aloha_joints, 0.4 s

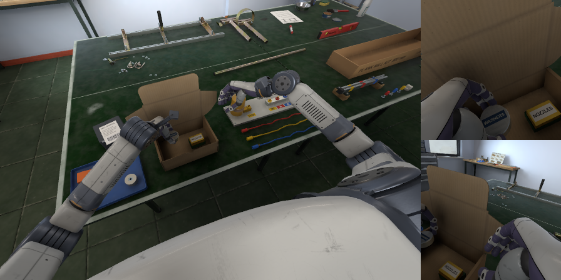R joints 14 54 -10 108 82 -53 10, 535 -257 975, 4 56 -83, 95 24 20, 25, tips 15 26 124, 21 67 126, 4 67 125, -12 68 122, -27 70 109. L joints 37 17 -54 104 17 -78 68, 544 -31 889, 0 -34 -94, -100 -3 1, 45, tips 15 -16 124, 24 -76 125, 6 -75 125, -10 -43 56, -22 -42 51. Torso joints 724. Base. Camera 117 -28 1424, 53 -22 -82, -38 -93 0
[0.652, 0.291, -0.939, 1.816, 0.304, -1.353, 1.183, 0.47, 0.015, -0.016, 0.124, 0.024, -0.076, 0.125, 0.006, -0.075, 0.125, -0.010, -0.043, 0.056, -0.022, -0.042, 0.051, 0.238, 0.945, -0.173, 1.889, 1.432, -0.927, 0.178, 0.26, 0.015, 0.026, 0.124, 0.021, 0.067, 0.126, 0.004, 0.067, 0.125, -0.012, 0.068, 0.122, -0.027, 0.070, 0.109, 0.724, 0.000, 0.000, 0.000]

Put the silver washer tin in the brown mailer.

[0.666, 0.218, -0.970, 1.733, 0.260, -1.328, 1.202, 0.31, 0.015, -0.030, 0.122, 0.023, -0.069, 0.124, 0.006, -0.069, 0.124, -0.010, -0.043, 0.056, -0.022, -0.042, 0.051, 0.236, 0.945, -0.172, 1.890, 1.432, -0.926, 0.178, 0.27, 0.015, 0.026, 0.124, 0.021, 0.067, 0.126, 0.004, 0.067, 0.125, -0.012, 0.068, 0.122, -0.027, 0.070, 0.109, 0.724, 0.000, 0.000, 0.000]
